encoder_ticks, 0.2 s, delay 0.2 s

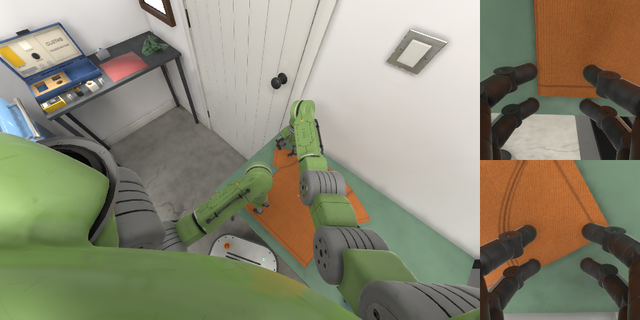R joints -15 31 24 36 144 112 96, 614 -54 831, -1 0 -100, 46 89 0, 39, tips 18 -28 146, 18 28 147, -18 28 147, -18 -28 147. L joints -36 -50 75 73 41 -121 140, 312 33 831, 0 0 -100, -46 -89 0, 40, tips 18 28 147, 18 -28 147, -18 -28 147, -18 28 147. Torso joints 735. Base. Camera 96 20 1564, 46 15 -87, 30 -95 0
1878,2404,2322,2459,3681,3323,3136,39,18,-28,146,18,28,147,-18,28,147,-18,-28,147,1641,1483,2898,2881,2519,668,3645,40,18,28,147,18,-28,147,-18,-28,147,-18,28,147,735,0,0,2048

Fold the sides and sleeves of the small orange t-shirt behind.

1878,2405,2319,2460,3685,3315,3140,40,18,-28,146,18,28,147,-18,28,147,-18,-28,147,1635,1483,2898,2879,2520,667,3648,40,18,28,146,18,-27,147,-18,-27,147,-18,28,147,735,0,0,2048
